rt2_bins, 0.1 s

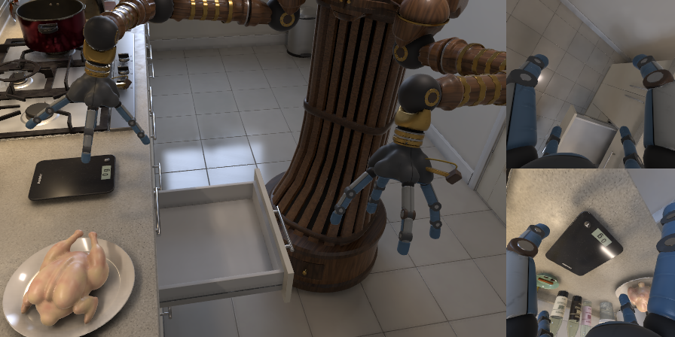R 903 -340 1028, 31 -5 -95, 68 71 19, 195, tips 0 -108 179, 146 0 158, 0 107 179, -146 0 158. L 762 434 1047, 41 11 -91, 75 52 40, 195, tips 0 110 179, 110 0 179, 0 -110 179, -110 0 179. Camera 1518 565 1760, -66 -41 -63, -55 83 3

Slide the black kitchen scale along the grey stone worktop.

0 132 127 114 127 139 126 14 128 132 130 126 128 129 128 121 131 130 128 129 128 128 128 128 128 128 0 128 128 128 128 128 128 128 128 128 128 128 128
